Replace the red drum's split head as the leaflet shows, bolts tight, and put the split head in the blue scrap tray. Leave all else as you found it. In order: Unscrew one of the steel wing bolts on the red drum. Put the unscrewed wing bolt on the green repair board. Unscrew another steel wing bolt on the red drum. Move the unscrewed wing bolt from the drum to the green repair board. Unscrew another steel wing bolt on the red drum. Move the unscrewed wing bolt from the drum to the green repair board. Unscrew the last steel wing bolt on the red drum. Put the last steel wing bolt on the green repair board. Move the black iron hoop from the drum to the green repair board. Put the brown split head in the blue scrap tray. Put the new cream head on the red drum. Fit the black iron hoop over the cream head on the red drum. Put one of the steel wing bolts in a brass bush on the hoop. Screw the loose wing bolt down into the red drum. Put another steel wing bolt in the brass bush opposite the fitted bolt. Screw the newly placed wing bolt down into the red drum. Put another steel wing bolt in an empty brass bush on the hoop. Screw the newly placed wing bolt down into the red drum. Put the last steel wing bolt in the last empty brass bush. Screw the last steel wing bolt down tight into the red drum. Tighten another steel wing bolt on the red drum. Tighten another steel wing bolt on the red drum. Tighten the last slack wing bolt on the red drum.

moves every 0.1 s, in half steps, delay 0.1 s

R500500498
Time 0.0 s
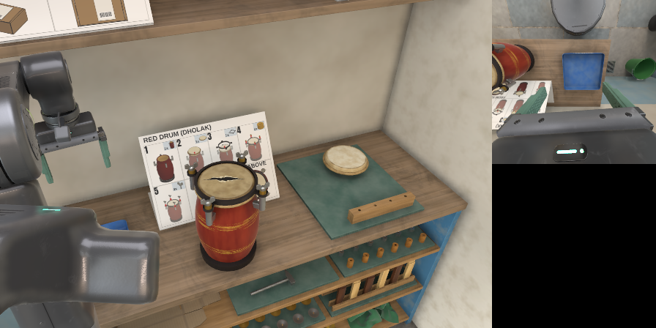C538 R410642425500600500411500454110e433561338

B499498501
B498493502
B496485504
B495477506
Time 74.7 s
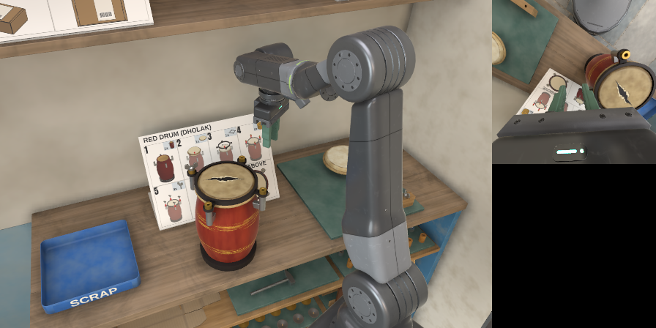C538 R511658477500600500457500410031e545566398

R376504469500444502500
R378510469500438502500
R385516473500434502500
R397520475500436502500
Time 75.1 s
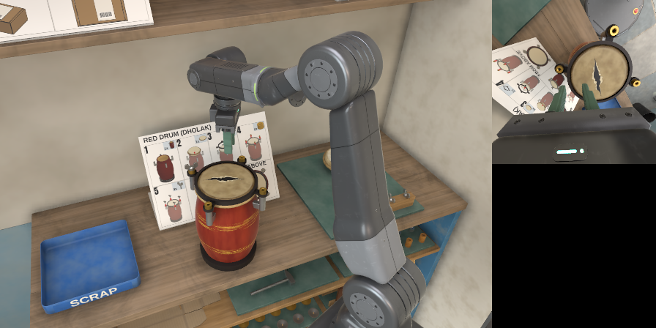C538 R484659470501600500500500400031e533570400

R416520479500446502500
R436518483500456502500
R459512490500470502500
R476506495500482502500
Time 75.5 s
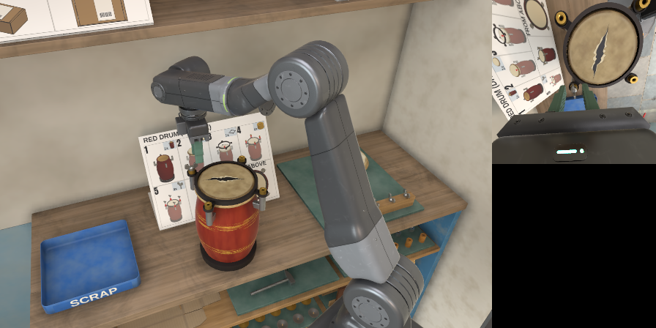C538 R467663466500600500537500407031e525574401

R491502496
hold
hold
hold
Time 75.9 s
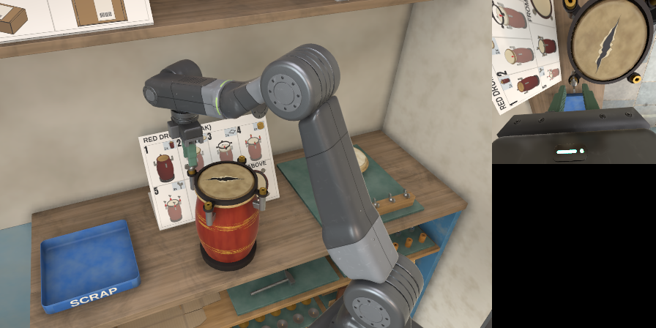C538 R464664465500600500542500409031e524574401

hold
hold
hold
R504498501
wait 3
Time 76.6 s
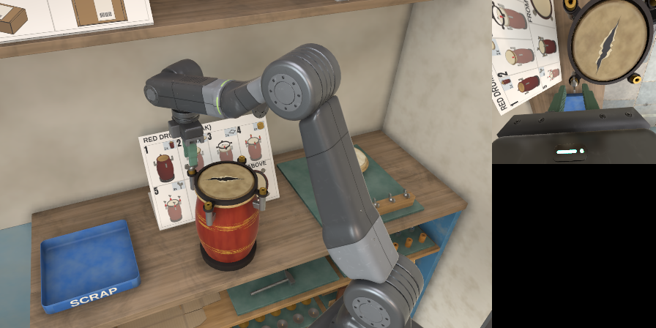C538 R465664466500600500542500409031e524574401

R502512498500500500495
R503526496
R503530496
R502524498
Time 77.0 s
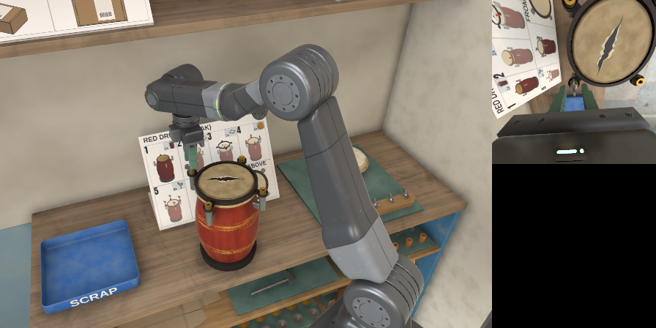C538 R465669465500600500542500409026e523575402

R502512498
R502504498500500500474
hold
hold
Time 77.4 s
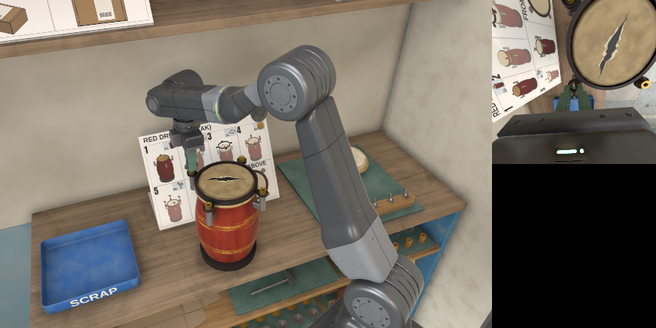C538 R465670466500600500542500409012e523575402

hold
R502500498500492500500
R502500498500452500500
R502500498500412500500
R502500498500394500500
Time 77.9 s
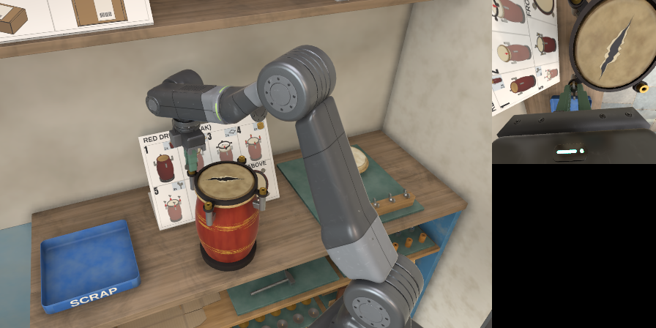C538 R465670466500600500563500422012e523575403

R502500498500390500500
R502500498500388500500
R502500498500388500500
R503500496500388500500
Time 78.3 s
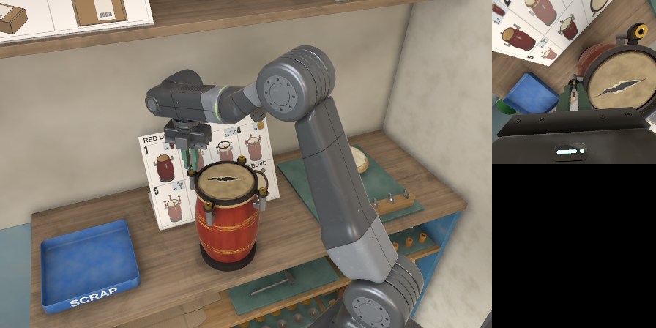C538 R465670466500600500600500494012e522576403

R503500496500396500530
R503500496500436500500
R503500496500478500500
hold
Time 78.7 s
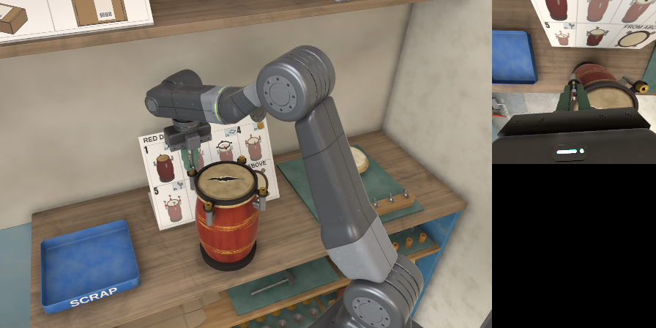C538 R465670466500600500586500551020e522575402

R502498500
R502498500
hold
hold
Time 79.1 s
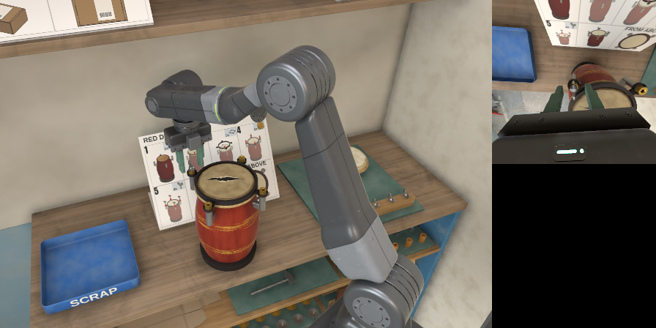C538 R465670465500600500586500551042e522576402

R521498486
R539496477
R540494482500508502500
R532498494500516500500
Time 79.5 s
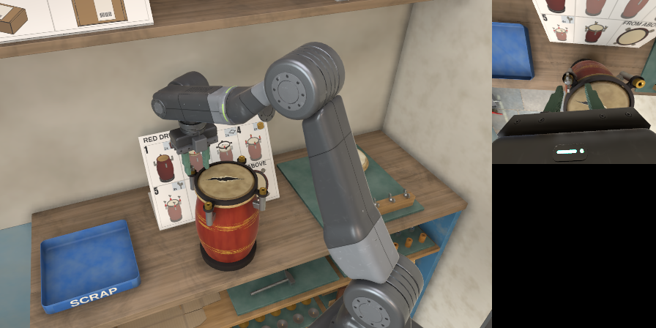C538 R471670462500600500587500549042e527572400

R532500513500518500500
R536500526500518500500
R521498529500520500500
R499498526500520498500
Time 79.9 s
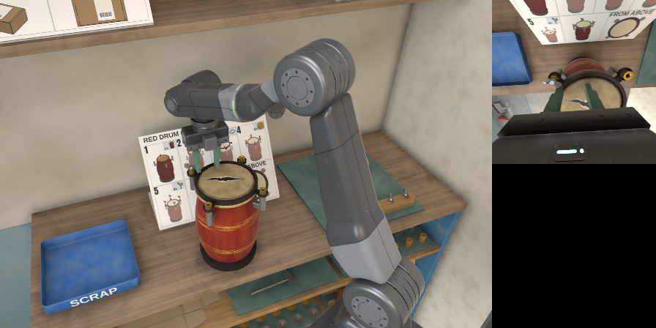C538 R476670467500600500593501536042e529572401

R485498532500518498500
R483498535500518500500
R483500525500520500500
R478498506502520500500
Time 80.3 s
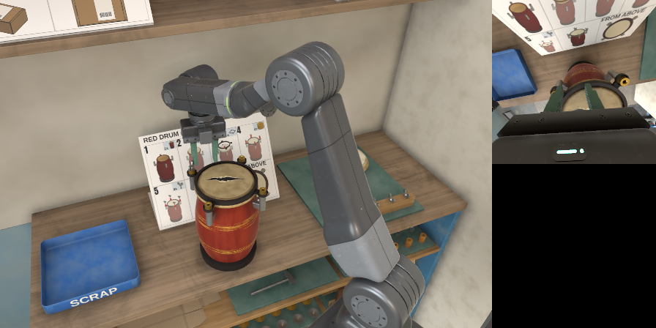C538 R473670473500600499597500523042e525576406

R466498485502518500500
R460498474500518500500
R476498467500520502500
R499498463500520502500
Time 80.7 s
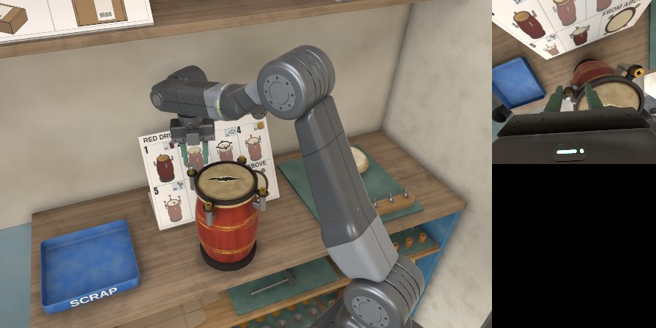C538 R466670469500600500600500508042e523576404

R509496455500518500500
R508498449500518500500
R513498458500518500500
R521498478500518500500
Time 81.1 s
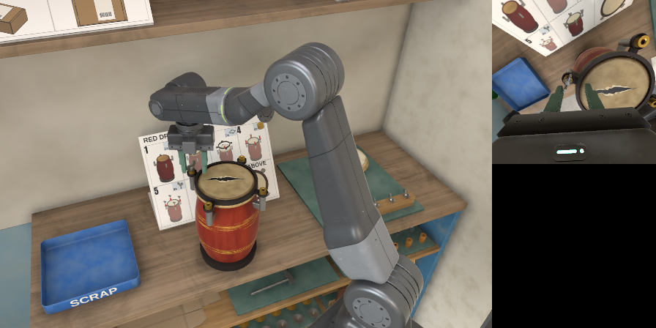C538 R468670460500600500600500494042e526572398

R536498493500518500500
R547498501498520500500
R534498513498520500500
R513498525500518500500
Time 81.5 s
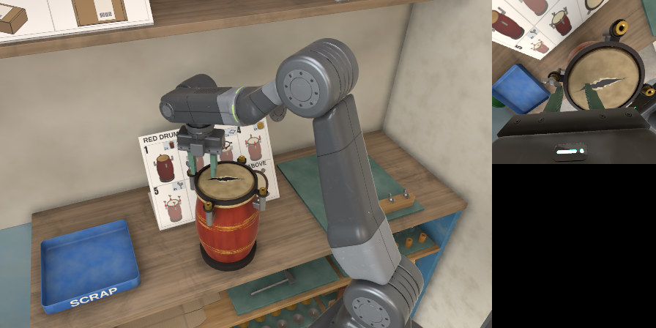C538 R475670460500600500598500480042e530570398

R505500536500518500500
R504500542500520500500
R499500535500520498500
R486498518502518500500
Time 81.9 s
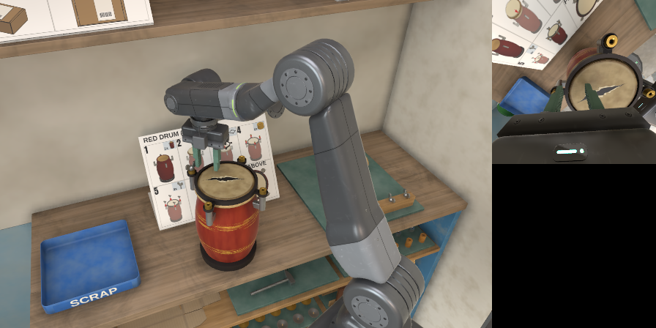C538 R475670468500600499594499466042e528573402

R468498506502518500500
R455498499500520500500
R462498486500520500500
R479498471502518500500
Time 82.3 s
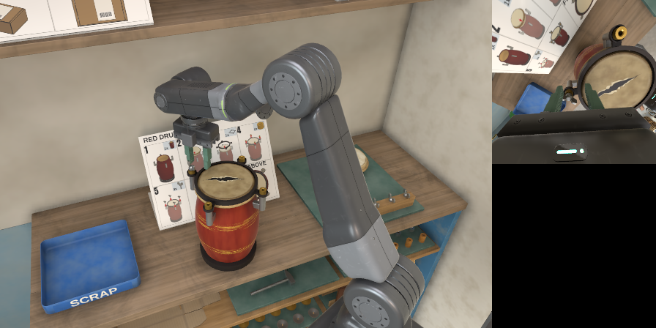C538 R468670468501600500588499452042e524575403

R484496456502518502500
R481496451500518502500
R490498459500518500500
R506500471500518500500
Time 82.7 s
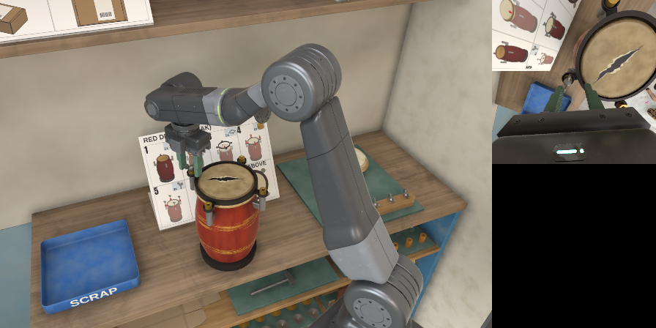C538 R464670459500600500581500441042e524573398

R528500475498520500500
R542498476498520500500
R536498493500518500500
R525498515500518500500
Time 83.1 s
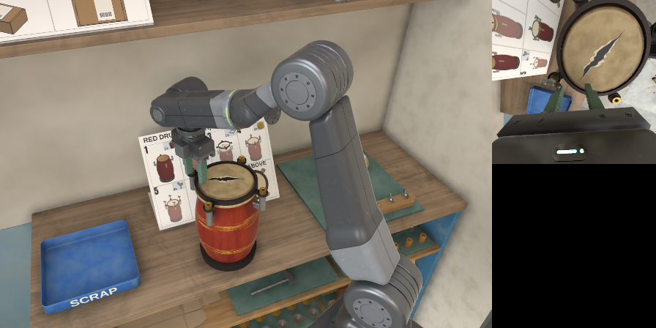C538 R470670455500600500571500430042e529570395

R525500529500518500500
R528500534500520500500
R517498528500520500500
R500498522500518500500
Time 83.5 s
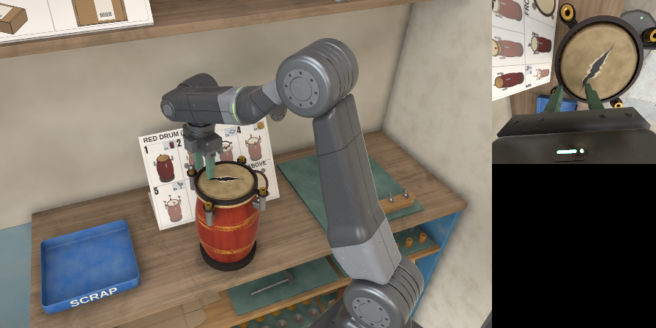C538 R475670461500600500560500420042e530571398

R479498524500518500500
R464498527500520500500
R463498511502520500500
R468498487502518500500
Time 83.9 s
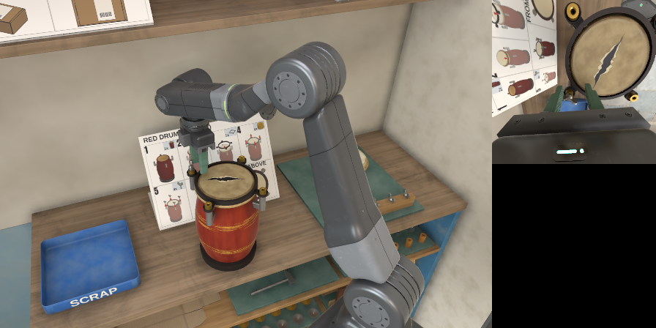C538 R468670466500600500548500412042e525574402

R465498472500518500500
R459498469500518500500
R469498471500518500500
R489498473500520500500
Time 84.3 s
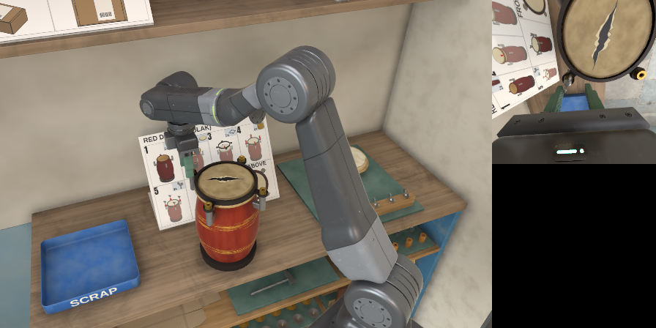C538 R461670460501600500535500406042e522575400

R511498466500520502500
R523498458500518502500
R528498475500518500500
R529498500500518500500
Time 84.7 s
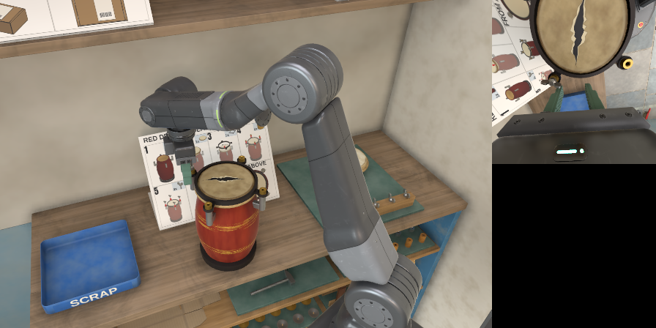C538 R464669454500600500521500402042e525572396

R536500513500518500500
R542500515500520500500
R532498515500520500500
R514498521500520500500
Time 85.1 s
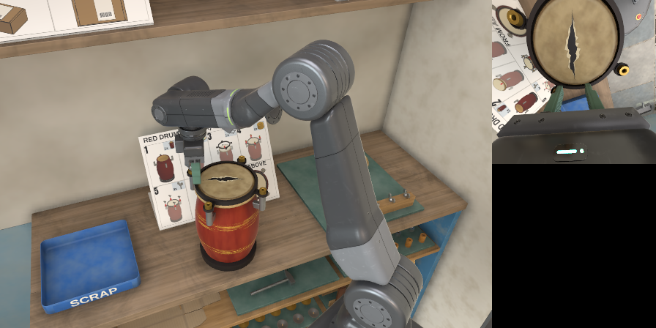C538 R471669456500600500507500400042e529570396

R497498536500518500500
R485500544500518500500
R476500530500520500500
R468498506500520498500
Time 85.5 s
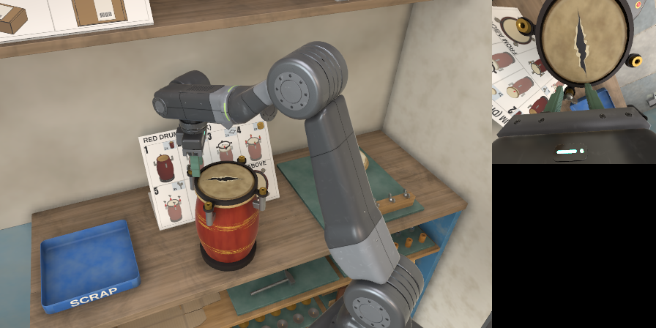C538 R468670464500600499493499400042e525574401

R456498497502518500500
R451498498502516500500
R465498491500510500500
R488498487
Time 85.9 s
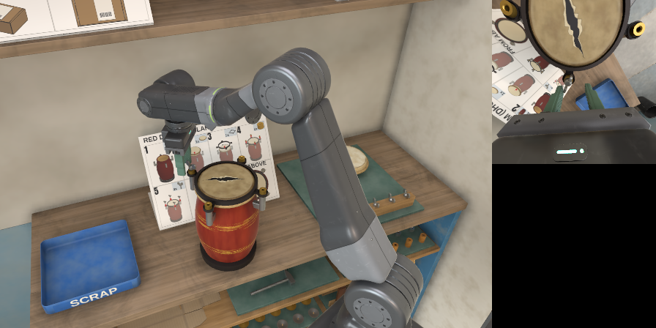C538 R459670463501600500481500402042e520577402

R522496502
R545498519
R537498520
hold
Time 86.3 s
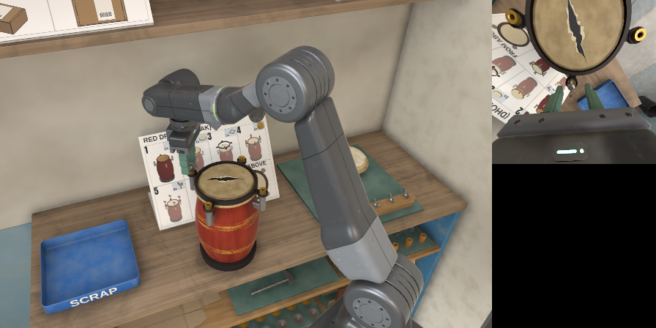C538 R465669465500600500481500402042e523575402

R502500498
hold
R502498498
hold
hold
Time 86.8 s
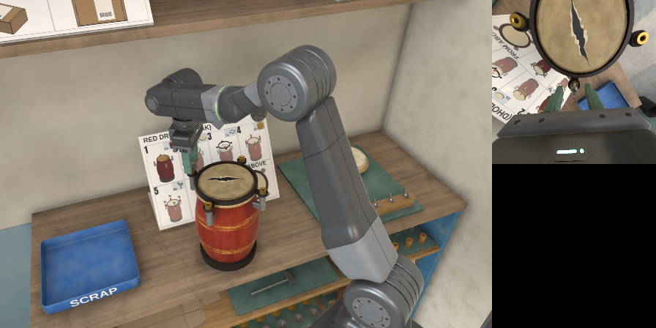C538 R465669465500600500481500402042e523575402

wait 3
R502498498500500500460
R502498498500500500460
R502500500500500500460
hold
R502498498500500502475
R502498498
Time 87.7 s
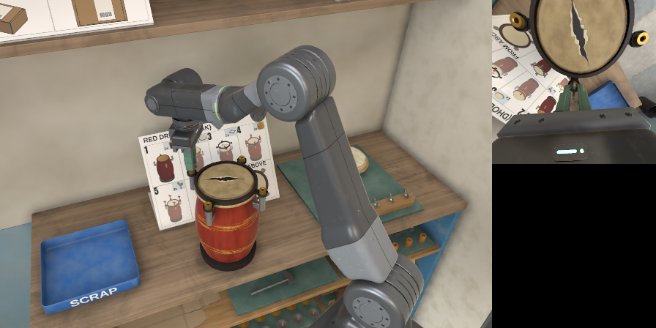C538 R465670466500600500481500402013e523575402

R502498498500476500500
R502498498500432500500
R502498498500400500500
R502498498500390500500
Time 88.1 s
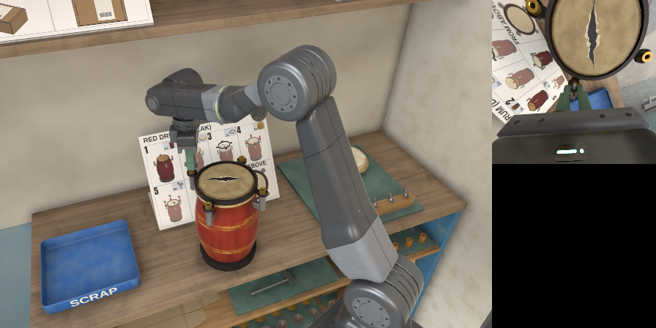C538 R465670466500600500525500403013e523575402

R502498498500388500500
R502498498500388500500
R502498498500390500500
R502498498500390500500
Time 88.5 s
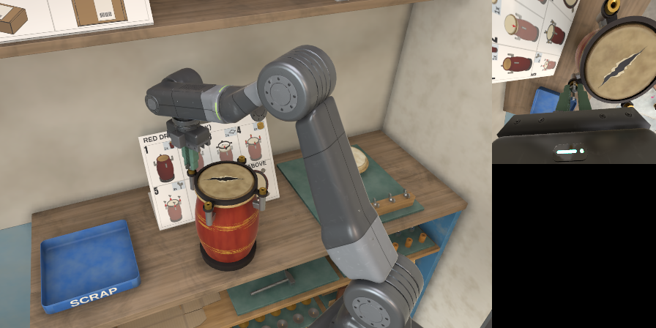C538 R465669466500600500589500454013e523575402

R502498498500390500500
R502498498500388500500
R502494498500414500500
R502488498500458500500
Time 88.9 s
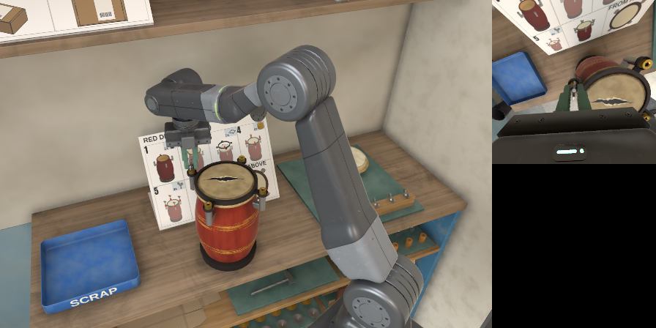C538 R465669466500600500596500528013e523575402

R502488498
R502492498
hold
hold
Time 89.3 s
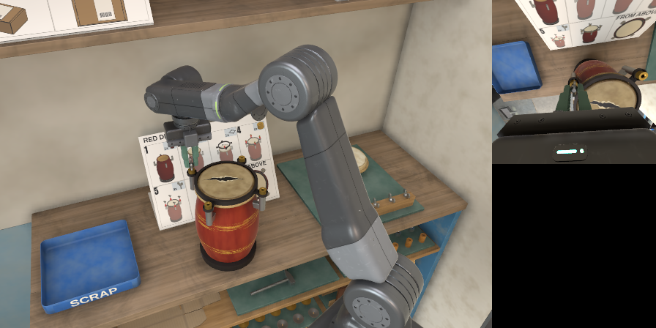C538 R465668466500600500595500533013e523575402

hold
R502486498
R502474498
R502470498
R504474499
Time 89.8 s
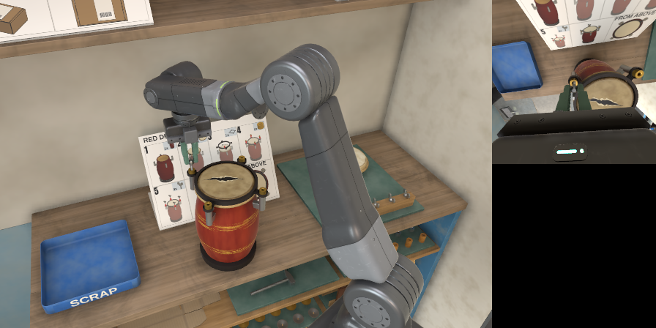C538 R465664465500600500595500533013e524574401

R518476502500506500500
R540478506500516500500
R577478512500534502500
R607478516500552500500
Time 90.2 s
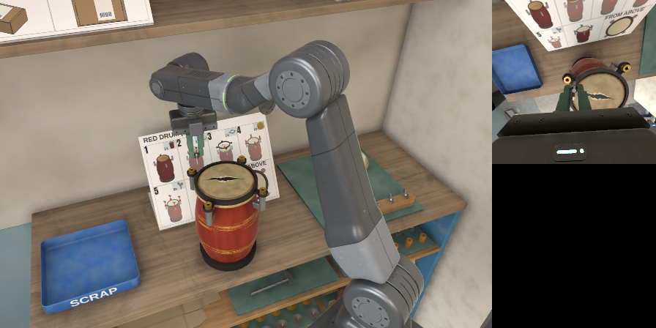C538 R474659467500600500598500520013e530571399

R623482517500564500500
R625492517500572500500
R625502519500576498500
R625512519498578498500
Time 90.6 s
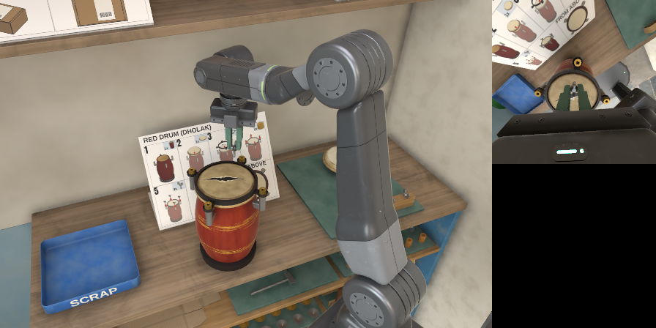C538 R500657472499600500595501468013e544566396

R621528516500580498500
R619540516500582498500
R615548515500584498500
R613554515500584498500
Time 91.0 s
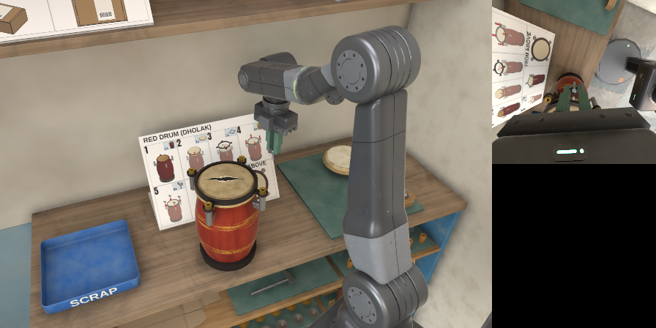C538 R526665476500600500558500419013e552564397

R609560514500582498500
R607562514500582498500
R605566513500582498500
R605570513500582498500
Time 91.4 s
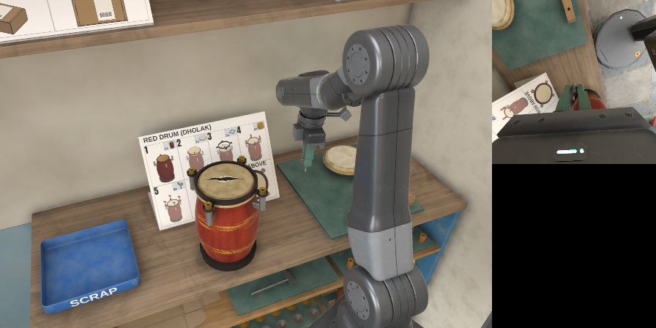C538 R550679479500600499499499400013e557566405

R605572513502582498500
R604572513502582498500
R602572512500582498500
R602572512500580500500
